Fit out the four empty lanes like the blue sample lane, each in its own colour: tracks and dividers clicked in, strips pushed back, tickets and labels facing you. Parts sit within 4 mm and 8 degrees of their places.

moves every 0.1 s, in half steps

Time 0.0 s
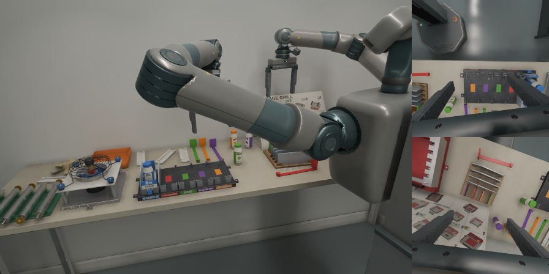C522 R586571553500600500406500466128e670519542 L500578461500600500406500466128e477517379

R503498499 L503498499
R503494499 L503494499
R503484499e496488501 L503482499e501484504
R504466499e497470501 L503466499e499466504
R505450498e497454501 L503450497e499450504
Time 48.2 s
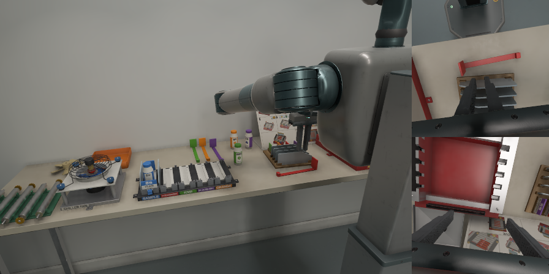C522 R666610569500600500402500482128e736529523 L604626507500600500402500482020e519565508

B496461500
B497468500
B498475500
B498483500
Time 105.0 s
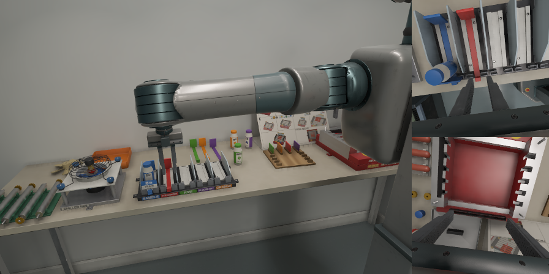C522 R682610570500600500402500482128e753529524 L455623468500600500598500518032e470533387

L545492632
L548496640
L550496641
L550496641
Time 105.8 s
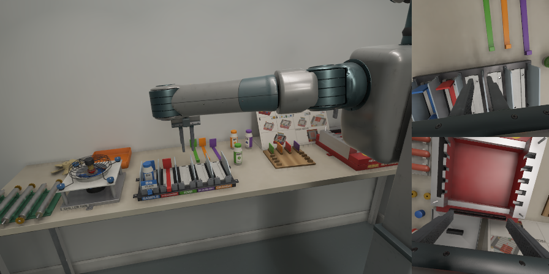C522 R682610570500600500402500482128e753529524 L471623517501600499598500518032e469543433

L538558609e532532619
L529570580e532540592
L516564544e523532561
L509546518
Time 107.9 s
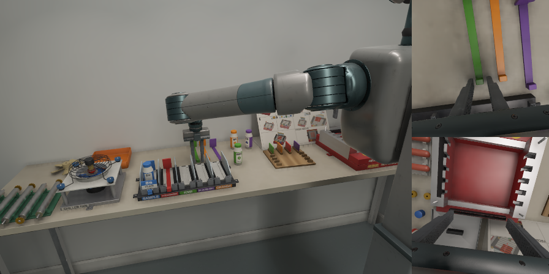C522 R682610570500600500402500482128e753529524 L480648533500600500598500518032e475554451

L501498498500500500468
hold
hold
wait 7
L501480498
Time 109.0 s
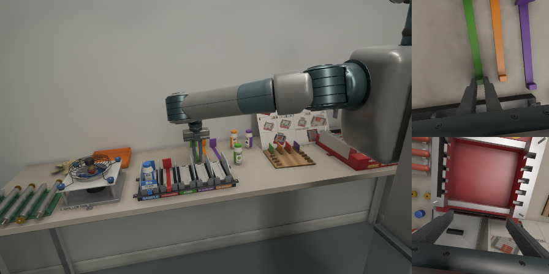C522 R682610570500600500402500482128e753529524 L480648533500600500598500518017e475554451

L501460498
L501424498
L502396494
L502382484
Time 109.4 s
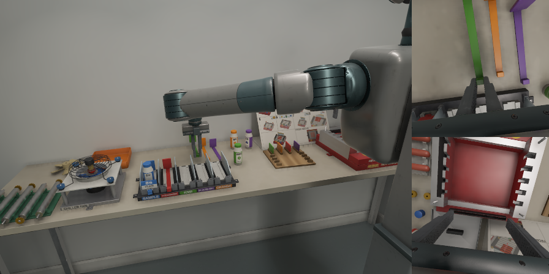C522 R682610570500600500402500482128e753529524 L479640533500600500598500518017e474550449

L501388462
L494418426
L490448390
L486478359
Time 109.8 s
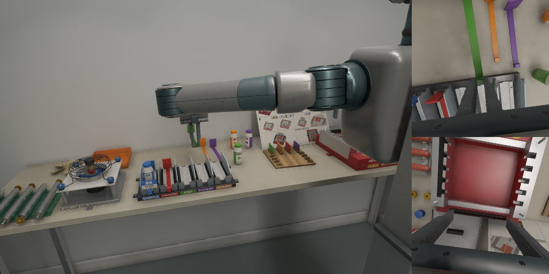C522 R682610570500600500402500482128e753529524 L479622522500600500598500518017e470543437

L487490345
L487496339
L487498339
L487498339
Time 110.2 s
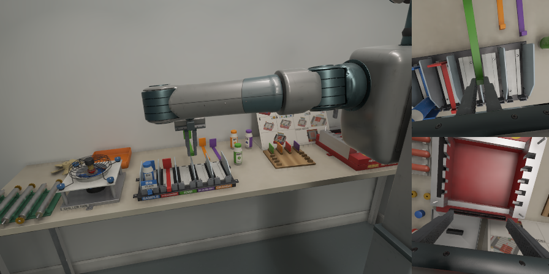C522 R682610570500600500402500482128e753529524 L476621495500600501598500518017e467539410

L486500340
L487510349e523470368
L489524369e525478386
L493550404
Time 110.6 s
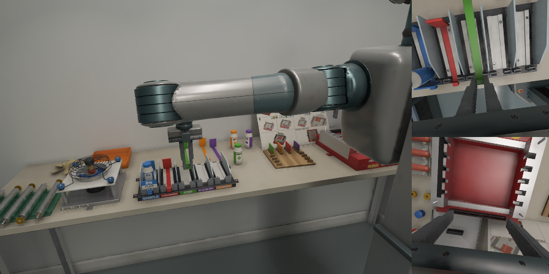C522 R682610570500600500402500482128e753529524 L473623468500600500598500518017e471533386

L497568442
L499570472
L500552489499500502500
L501528496
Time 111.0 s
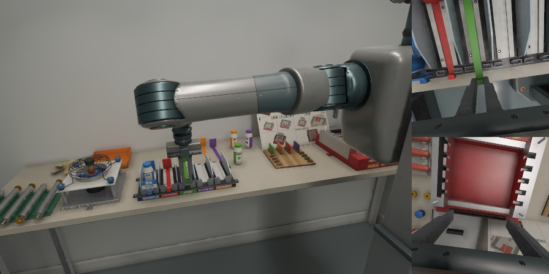C522 R682610570500600500402500482128e753529524 L472634461500600500598500518017e472532383

hold
hold
hold
hold
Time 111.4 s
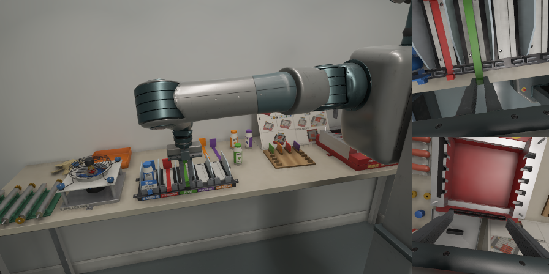C522 R682610570500600500402500482128e753529524 L472636460500600500598500518017e471532383

L500506500503500499500
L499516502504500499500
L500522500506500500500
L501522498506502502500
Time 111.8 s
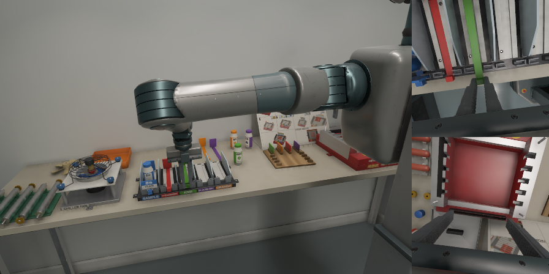C522 R682610570500600500402500482128e753529524 L472638461500600501598500518017e471533384

L501516498
L502510501502500501500
L504506506
L507504509
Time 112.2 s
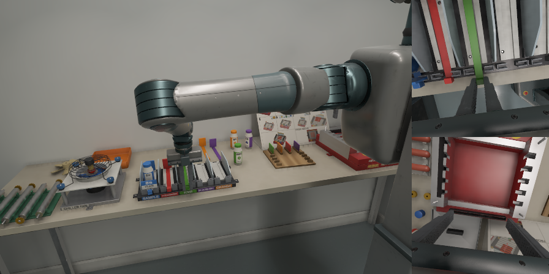C522 R682610570500600500402500482128e753529524 L472640461499600504598500518017e471533384

L504504512496500499500
L500504513494500498500
L498500512494500498500
hold
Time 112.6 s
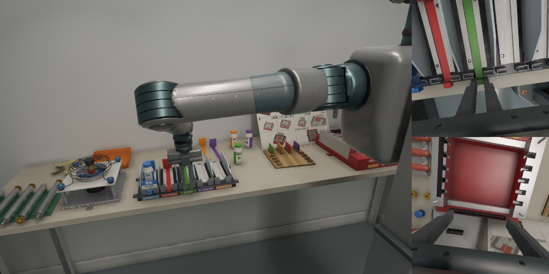C522 R682610570500600500402500482128e753529524 L472641464500600501598500518017e470534387

L499498502
hold
hold
hold
L501498498500500500515
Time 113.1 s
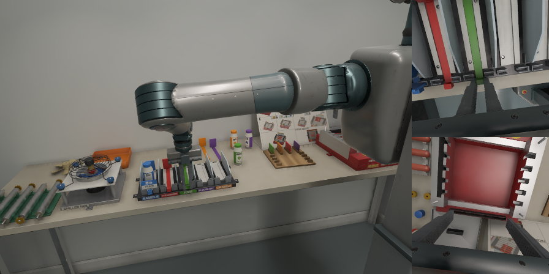C522 R682610570500600500402500482128e753529524 L472641464500600500598500518017e470534388

hold
hold
L503498499
L503496499
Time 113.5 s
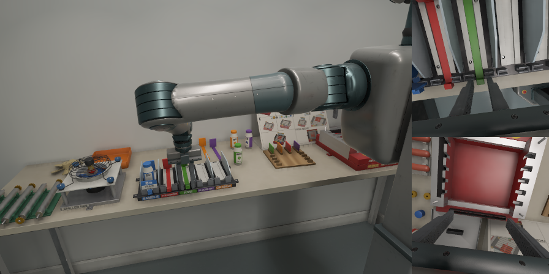C522 R682610570500600500402500482128e753529524 L472641464501600500598499518032e470534388

L503482499
L503462499
L504428501
L506406506
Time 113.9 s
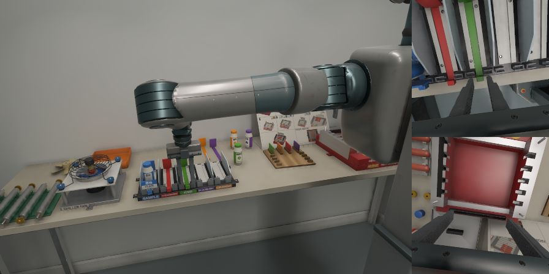C522 R682610570500600500402500482128e753529524 L472634464500600500598500518032e471533386

L516408527
L531428551
L548458587
L563480615498498499500
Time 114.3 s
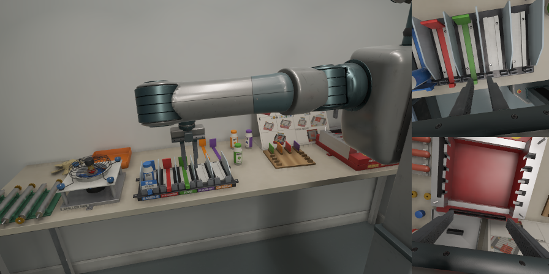C522 R682610570500600500402500482128e753529524 L477622475500600500598500518032e470534390

L572494633499496502500
L577498637499496502500
L579498638e496528657
L579496638502496501500
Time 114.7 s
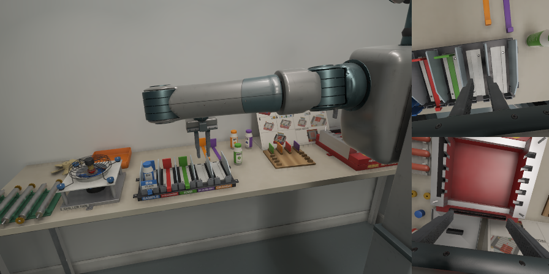C522 R682610570500600500402500482128e753529524 L490622499500600499598500520032e467540415

L576496639
L575500636502496501500
L572512627
L563528611
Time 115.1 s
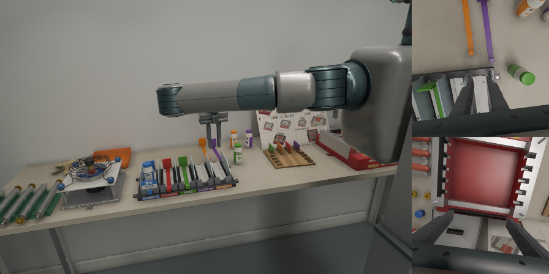C522 R682610570500600500402500482128e753529524 L502623520500600499598500522032e471544442

L547554578502498501500
L528572548
L512570519
L504552506
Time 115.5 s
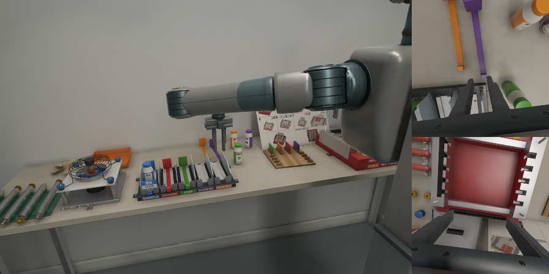C522 R682610570500600500402500482128e753529524 L508635532500600499597500523032e476550454

L503528499
hold
hold
hold
L506502496
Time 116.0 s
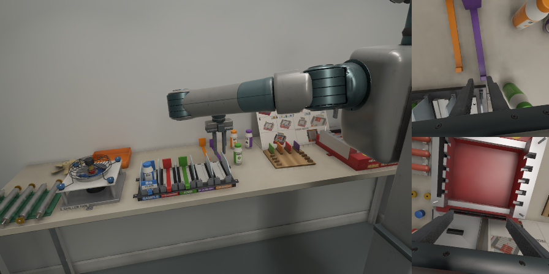C522 R682610570500600500402500482128e753529524 L508637532500600500597500523032e476551455

L513508492
L516516491e504504508
L515522493e505506510
L510530495e507512511
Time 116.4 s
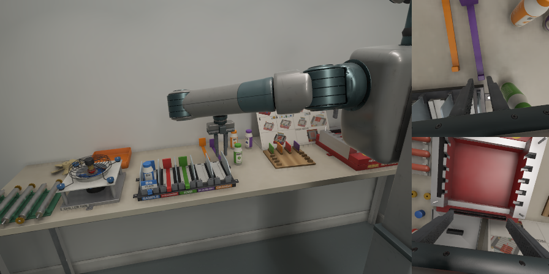C522 R682610570500600500402500482128e753529524 L510640531500600500597500523032e476552455

L506538496e507514511
L501538498e509520512
L501532498e507518509
L501518498e506510508
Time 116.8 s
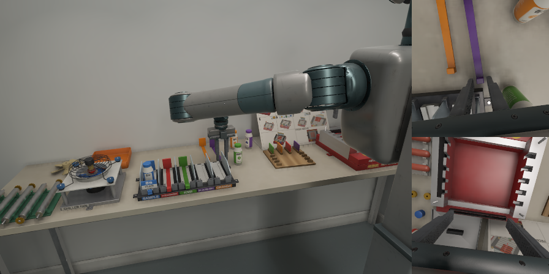C522 R682610570500600500402500482128e753529524 L511647531500600500597500523032e477555456

hold
L501500498
hold
L501498498500500500468
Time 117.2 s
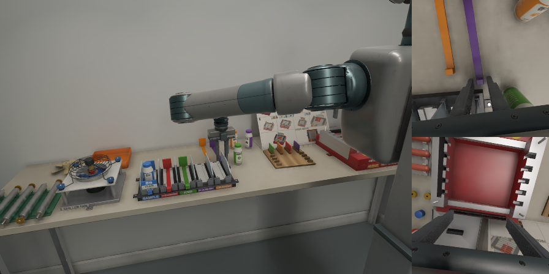C522 R682610570500600500402500482128e753529524 L511648530500600500597500523032e477555456

hold
hold
hold
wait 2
L501482498
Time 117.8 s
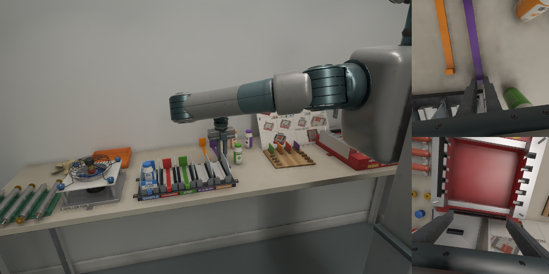C522 R682610570500600500402500482128e753529524 L511648530500600500597500523017e477555456

L501462498
L501428498
L503402497
L501386496
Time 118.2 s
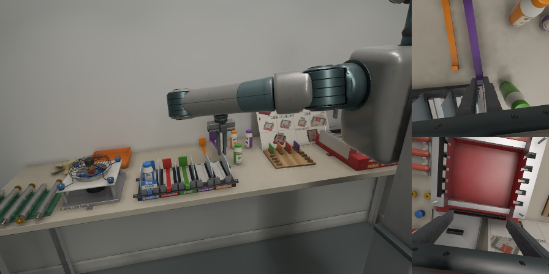C522 R682610570500600500402500482128e753529524 L511635530500600501597500523017e476551455

L499390491
L494414475
L487444451
L475472413498502499500
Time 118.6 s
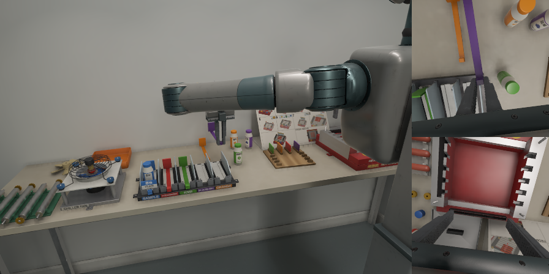C522 R682610570500600500402500482128e753529524 L509622525499600500597500523017e473545450

L465488382
L460496361498504499500
L459498352
L457498349500504500500
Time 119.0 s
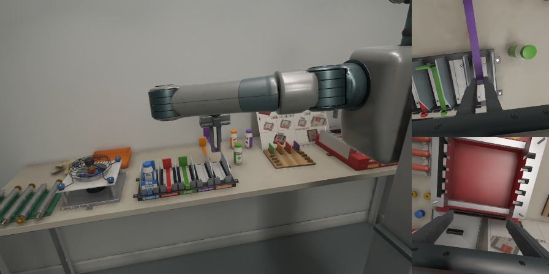C522 R682610570500600500402500482128e753529524 L502621502500600500598500521017e468542428

L457498349
L457498349498504499500
L460500355
L467512372498504499500
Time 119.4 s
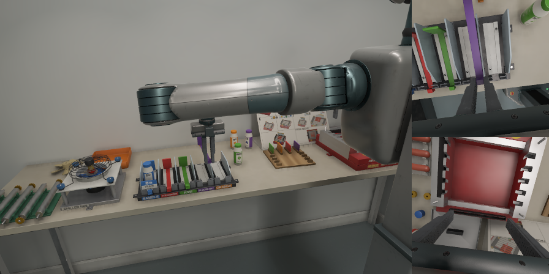C522 R682610570500600500402500482128e753529524 L494621476500600500598500519017e468536400

L472528397e517478402
L483554433e509494450
L491570465
L496566486
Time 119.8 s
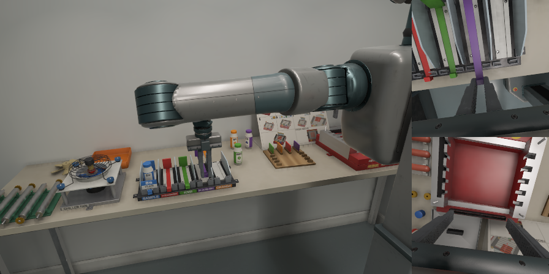C522 R682610570500600500402500482128e753529524 L491631465500600499598500518017e470534387

L499548496
L501524496
L503508499
hold
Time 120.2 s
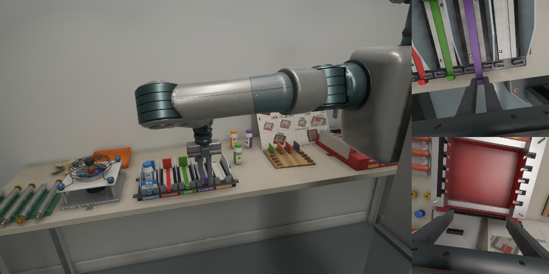C522 R682610570500600500402500482128e753529524 L491636464500600499598500518017e470534389

hold
hold
L501506498504500501500
L499514497506500500500
L499522497508500501500
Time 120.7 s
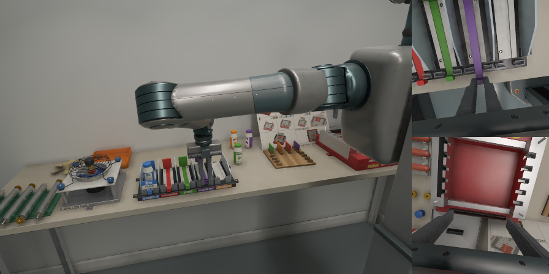C522 R682610570500600500402500482128e753529524 L491637464500600501598500518017e470534389

L501522498
L502518501504500501500
L501510503
L504506506
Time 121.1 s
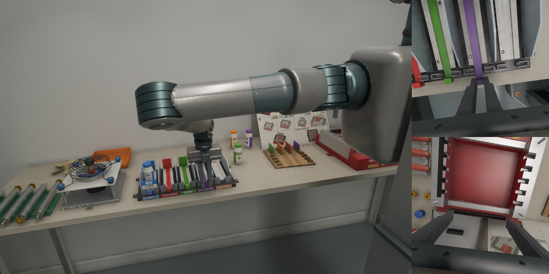C522 R682610570500600500402500482128e753529524 L490640464499600504598500518017e470534389

L506504506
L505504510496500499500
L498502512494500498500
L498498512494500498500
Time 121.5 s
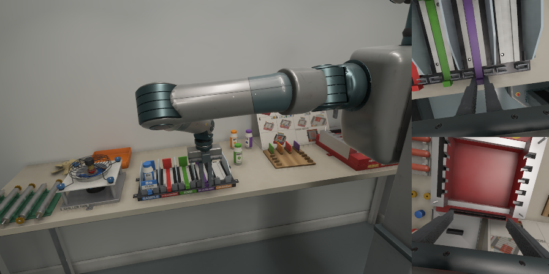C522 R682610570500600500402500482128e753529524 L491641466500600502598500518017e469536392

hold
L501498503
hold
L500498500
hold
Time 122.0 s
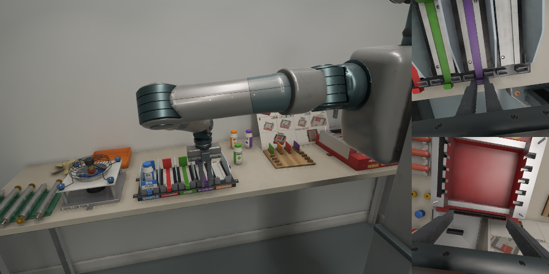C522 R682610570500600500402500482128e753529524 L490641468500600501598500518017e469536394

hold
L503498499500500500515
hold
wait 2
L501496498
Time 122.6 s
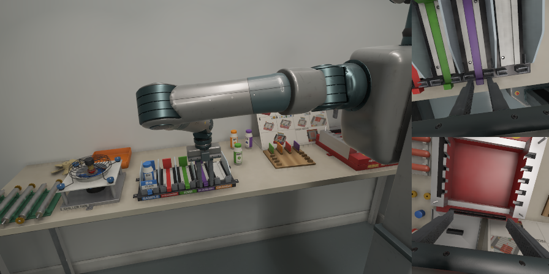C522 R682610570500600500402500482128e753529524 L490641468500600500598500518032e469536394

L501482498
L501462498
L502430501
L502406505
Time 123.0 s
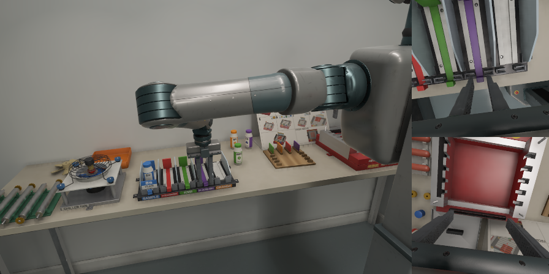C522 R682610570500600500402500482128e753529524 L490636468500600500598500518032e469535391

L503406529
L502424556
L502454596
L501478625
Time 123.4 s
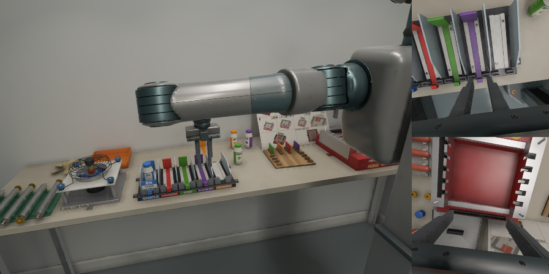C522 R682610570500600500402500482128e753529524 L490622476500600501598500518032e468535396

L500494646
L501498653e496526657
L503498656
L501498655
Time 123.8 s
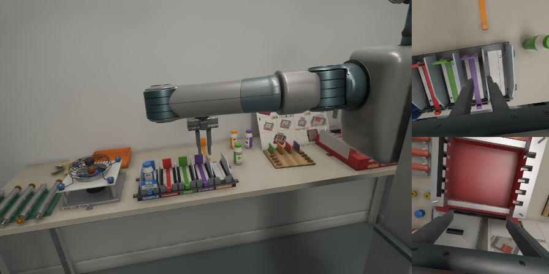C522 R682610570500600500402500482128e753529524 L490622499501600500598499518032e467540422

L502516651
L502536647
L501562623
L500578596
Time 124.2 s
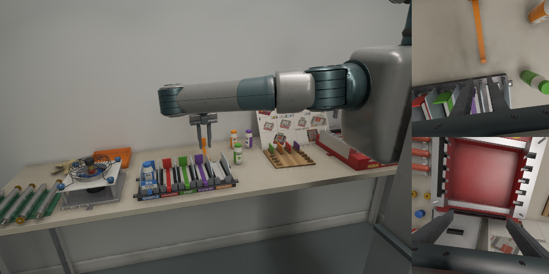C522 R682610570500600500402500482128e753529524 L490627529501600499598499518032e472545446

L500572555
L500552525
L499526504
hold
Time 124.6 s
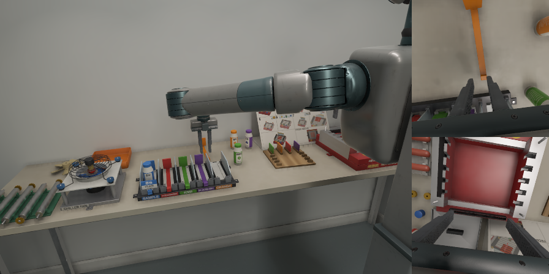C522 R682610570500600500402500482128e753529524 L490637536501600500598499518032e476550454

hold
hold
hold
L508502496
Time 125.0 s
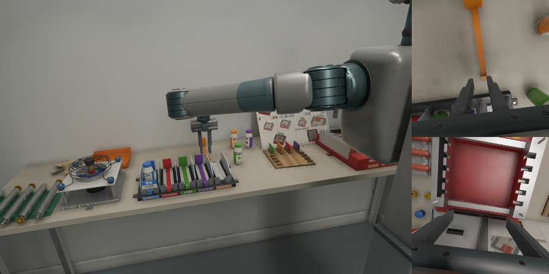C522 R682610570500600500402500482128e753529524 L490638536500600500598500518032e476550454

L515508493
L518516491
L515522493
L510532495e507510515
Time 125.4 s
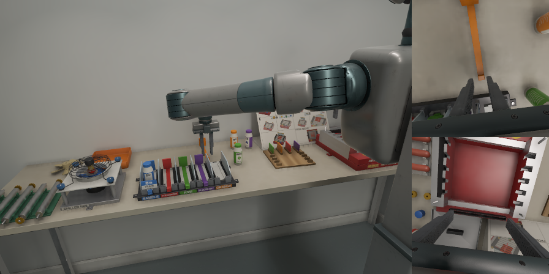C522 R682610570500600500402500482128e753529524 L492640535500600500598500518032e476551454

L506538496
L501538496
L501532498
L501518498
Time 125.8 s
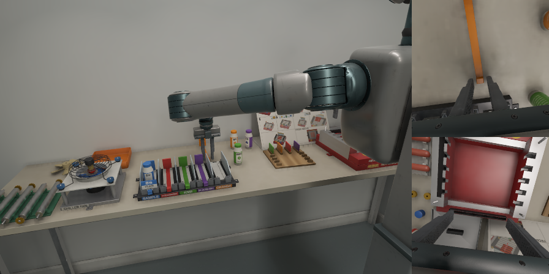C522 R682610570500600500402500482128e753529524 L493647535500600500598500518032e476553455

hold
hold
hold
L501498498499500502468
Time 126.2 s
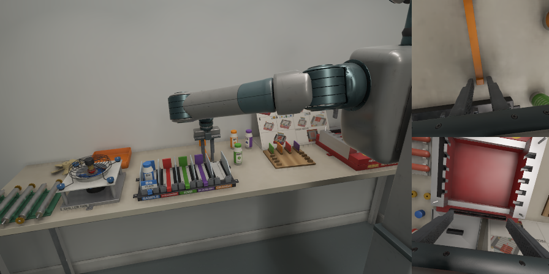C522 R682610570500600500402500482128e753529524 L493648535500600500598500518032e477554455

hold
hold
hold
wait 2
L503482499
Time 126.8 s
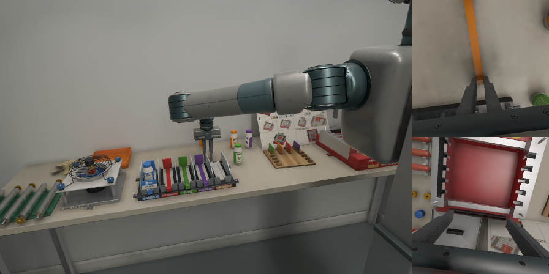C522 R682610570500600500402500482128e753529524 L493648535500600500598500518017e477554455

L503460497
L502424494
L504396482
L511382455
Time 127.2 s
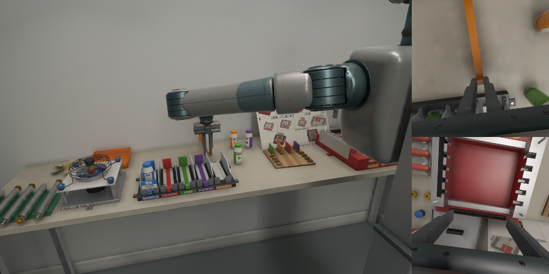C522 R682610570500600500402500482128e753529524 L493638534499600500598500518017e475550453

L521388423
L530418385
L534448359
L538476344
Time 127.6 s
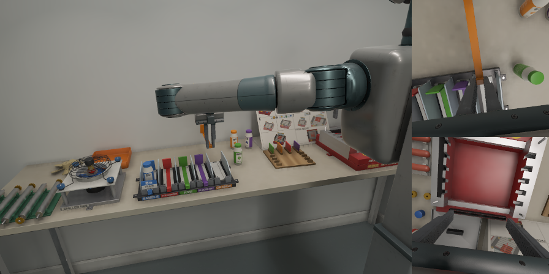C522 R682610570500600500402500482128e753529524 L497622517499600501598501518017e470543437

L541490341
L541498341497500497500
L541502341
L538512348
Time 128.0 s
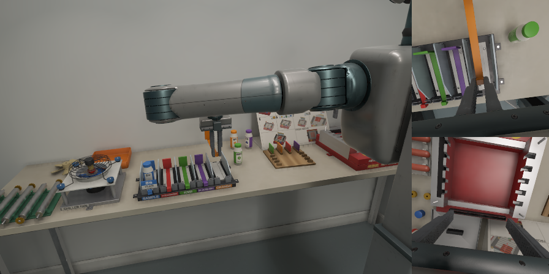C522 R682610570500600500402500482128e753529524 L504621490499600501598501518017e467540414

L539526359
L530552390
L522570425
L512570460
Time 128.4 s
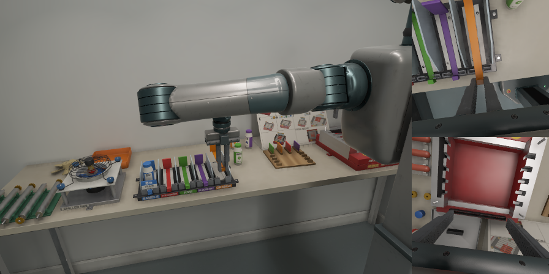C522 R682610570500600500402500482128e753529524 L509629470500600500598500518017e468537399

L504554482
L501528496
L501510498
hold
